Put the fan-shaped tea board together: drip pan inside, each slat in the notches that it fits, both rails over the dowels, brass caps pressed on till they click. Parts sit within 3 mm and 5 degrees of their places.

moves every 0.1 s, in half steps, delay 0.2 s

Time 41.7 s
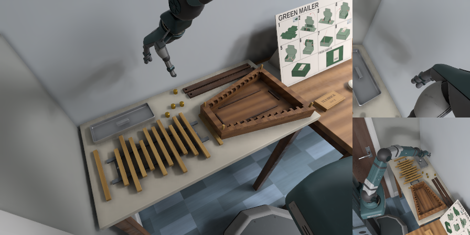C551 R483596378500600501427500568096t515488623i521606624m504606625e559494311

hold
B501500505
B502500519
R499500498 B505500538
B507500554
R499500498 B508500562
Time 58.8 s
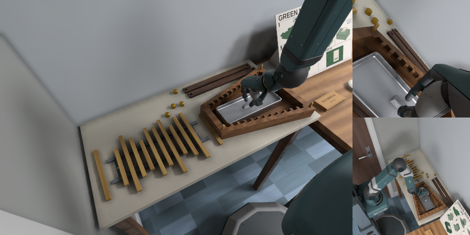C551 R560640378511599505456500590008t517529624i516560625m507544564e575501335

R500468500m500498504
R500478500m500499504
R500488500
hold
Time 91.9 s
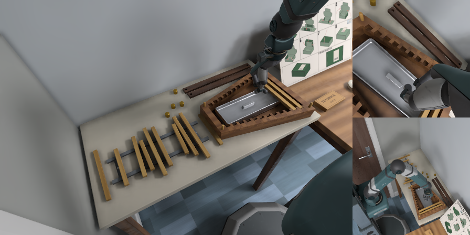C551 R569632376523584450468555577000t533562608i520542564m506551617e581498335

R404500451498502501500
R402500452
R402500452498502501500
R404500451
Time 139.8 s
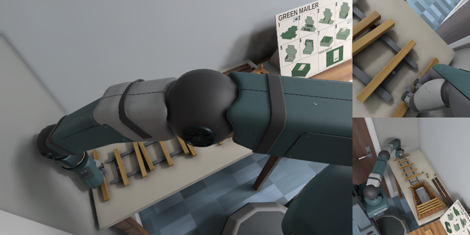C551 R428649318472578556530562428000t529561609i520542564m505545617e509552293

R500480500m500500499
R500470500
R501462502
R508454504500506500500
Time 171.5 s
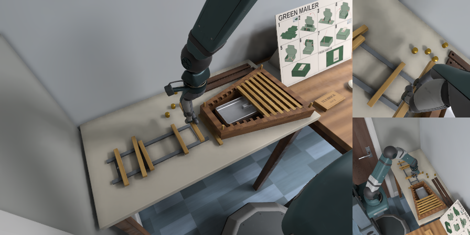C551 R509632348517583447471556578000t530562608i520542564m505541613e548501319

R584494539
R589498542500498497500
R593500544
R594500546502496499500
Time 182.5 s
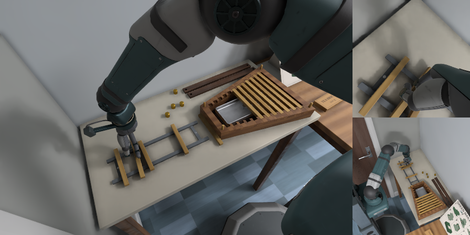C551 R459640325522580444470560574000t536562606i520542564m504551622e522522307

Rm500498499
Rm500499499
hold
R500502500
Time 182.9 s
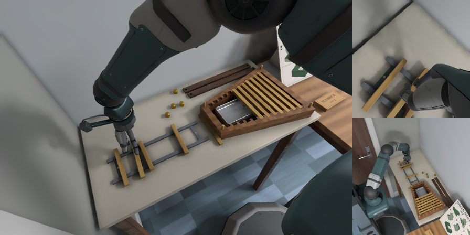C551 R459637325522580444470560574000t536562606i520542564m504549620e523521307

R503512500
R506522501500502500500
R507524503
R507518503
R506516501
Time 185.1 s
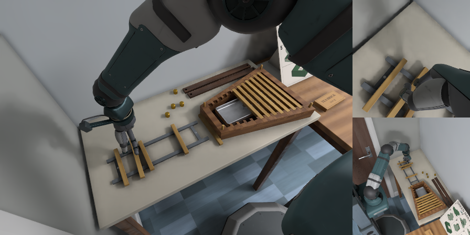C551 R459637324522580444471560574000t536562606i520542564m504546617e523521307

hold
hold
hold
hold
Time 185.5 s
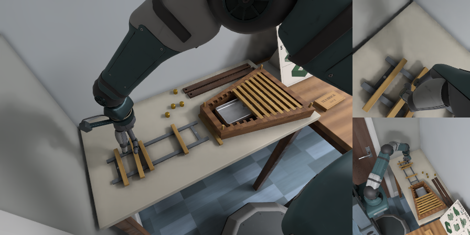C551 R459637324522580444471560574000t536562606i520542564m505542612e523521307

hold
R503512500501504502500
R507524503502506506500
R510530503502506506500
R508528501502506506500
R506524501502506506500
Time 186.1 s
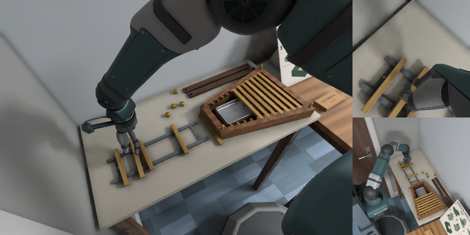C551 R460639325519581444471559575000t536562606i520542564m505541612e522522307

R504518502
R503518500
R503518500501500502500
R500516500
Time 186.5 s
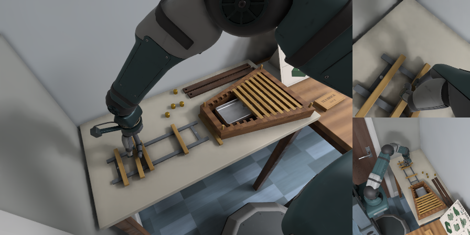C551 R461645325514582445472557577000t536562606i520542564m505541612e522523308

R504518499m499503502
Rm498507504
Rm498507505
R501516494m498507505
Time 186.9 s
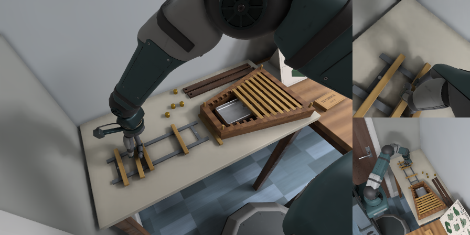C551 R461646326513583446471556578000t536562606i520542564m507537609e522523308

hold
R500514493m499507504
R499502491m499506503
R499486491
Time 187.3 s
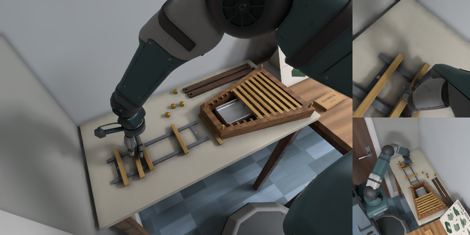C551 R461646326512583446471555578000t536562606i520542564m506536609e522523308

R500462493m500506502
R499442496499500498500m500504502
R500438497m500501500
R500450500m500498500
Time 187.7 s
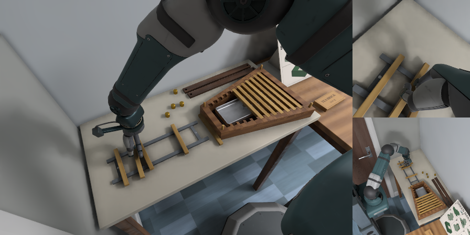C551 R461643325513583445471556578000t536562606i520542564m505542612e523521307

R498486501
R500522500
R500534500
R500526500
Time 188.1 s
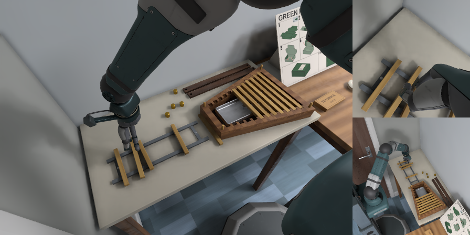C551 R461635325514582445472556578000t536562606i520542564m505542612e525516306

R500512500
hold
hold
Rm500505505
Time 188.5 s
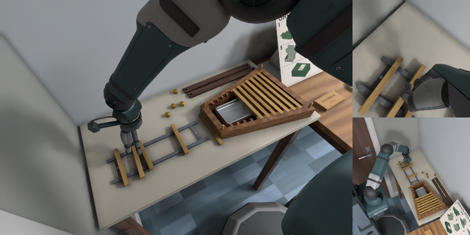C551 R461639325514582445472557577000t536562606i520542564m505541612e524519307

hold
Rm500504504
Rm500503503
Rm500502503
hold
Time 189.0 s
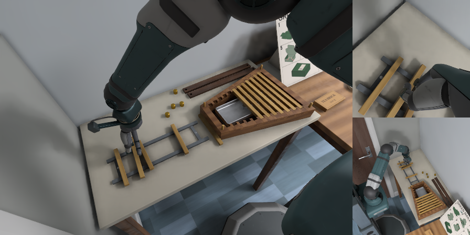C551 R461639325514582445472557578000t536562606i520542564m505547618e524519307

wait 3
R497506500498496497500
R497512500498492494500
R494514499497492492500
R494510499497492492500
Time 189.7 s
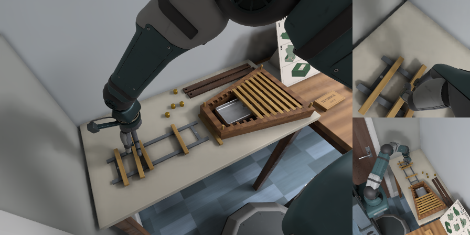C551 R461640325516582445471557577000t536562606i520542564m505548620e524519307

R497510500
R498512501499498498500
R500514500
R499512498
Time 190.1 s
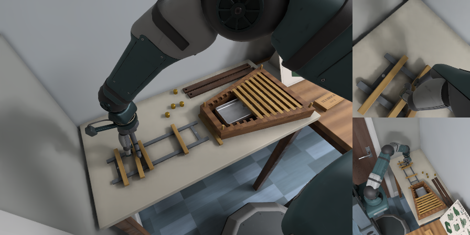C551 R460642325522580444470560574000t536562606i520542564m505548620e522524308

R493504497
R490496497
R493480497
R499468498
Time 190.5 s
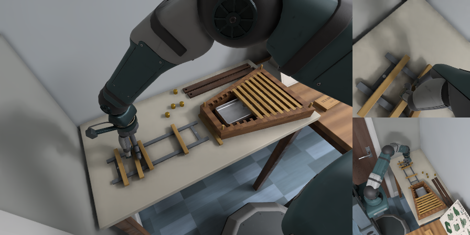C551 R459644324522580444470560574000t536562606i520542564m505548620e520526307

R502466499500498500500
R503472500
R500484500
hold
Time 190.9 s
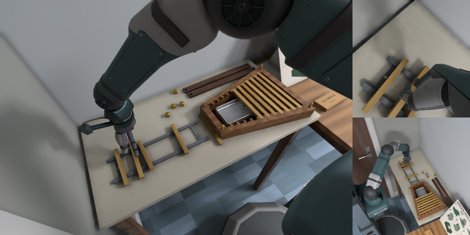C551 R459637324523580444470560574000t536562606i520542564m505548620e522522307

R500500500
hold
Rm500495496
hold
Rm500496496
Rm500498497
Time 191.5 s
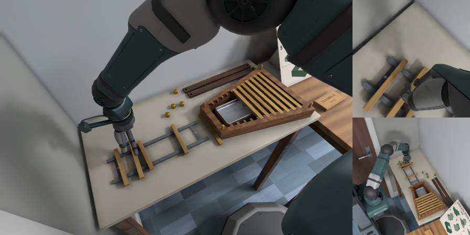C551 R459637324523580444470560574000t536562606i520542564m505545618e522521307

Rm500499497
Rm500499497
Rm500499498
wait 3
R503512500501504502500
R506524501502506506500
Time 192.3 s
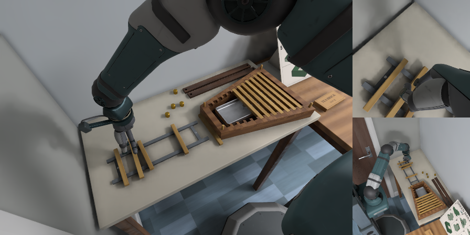C551 R459637324523580444470560574000t536562606i520542564m505541612e522521307

R507530503503506508500
R507528503503506508500
R507524503
R504518502502502503500
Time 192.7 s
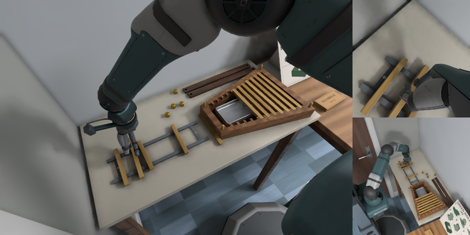C551 R460642324517582445470558576000t536562606i520542564m505541612e522522307

R503518500
R503518500501502502500
R500516500
R500514500500500500500
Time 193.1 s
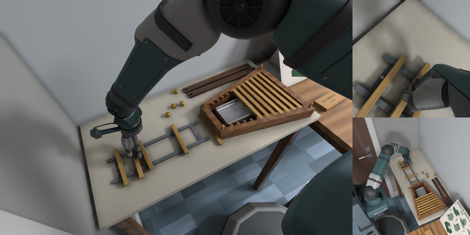C551 R460645325515582445470557577000t536562606i520542564m505541612e522523307

hold
hold
hold
Rt491501501
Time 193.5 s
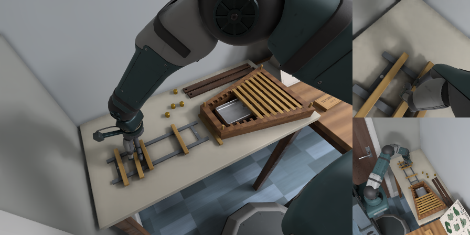C551 R460648325514582445470556577000t536562606i520542564m505541612e521525308

hold
Rt492501500
Rt492501500
Rm500500499
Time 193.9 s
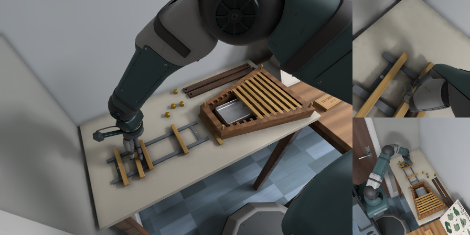C551 R460648325514582445470556577000t531562607i520542564m505541612e521525308

hold
Rt492502499m500499499
hold
hold
R502492499
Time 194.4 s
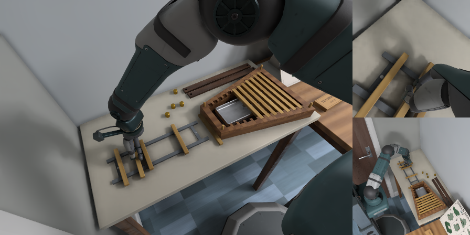C551 R460648325514582445470556577000t530562607i520542564m505542612e521525308

R502480499
R503468500
R508464504
R521466512
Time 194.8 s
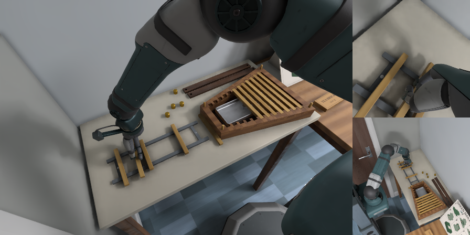C551 R460646325514582445470556577000t529562607i520542564m505541612e522524308

R541472520
R561476530
R578482538500498497500
R592484543
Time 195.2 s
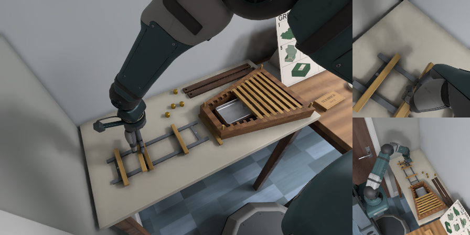C551 R465640327514583446470556577000t529562607i520542564m505541612e526517308

R597482547
R598482545502498499500
R600482547
R600482547500496497500
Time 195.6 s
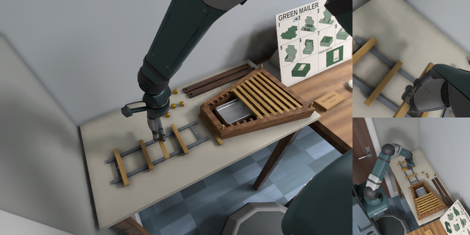C551 R483636336515583446470556577000t529562607i520542564m505541612e535508313

R597482547
R590486544
R585488540500498497500
R582490540
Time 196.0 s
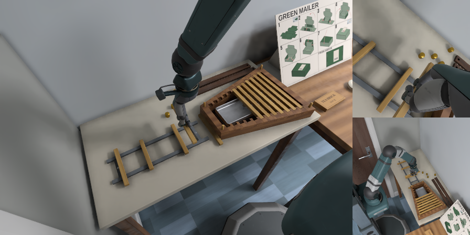C551 R504632345517583447469556577000t529562607i520542564m505541612e546501318

R582494540
R589498542500498497500
R596500545
R597500547
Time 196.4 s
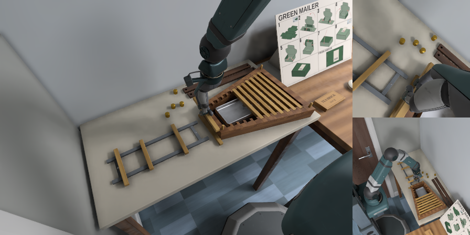C551 R521630354518583447469556577000t529562607i520542564m505541612e556497322

R593500544500498497500
R581500538
R568502533
R552512525500498500500
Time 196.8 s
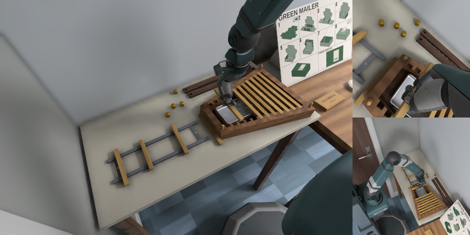C551 R541630363520583448469556577000t529562607i520542564m505541612e566496327

R537524518
R519528509500498500500
R507524503
R500514500
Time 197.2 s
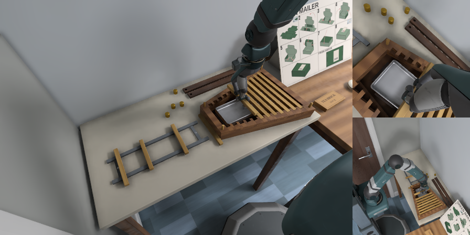C551 R553633369521583448469556577000t529562607i520542564m505541612e571498332

hold
hold
hold
R498502501503500500500
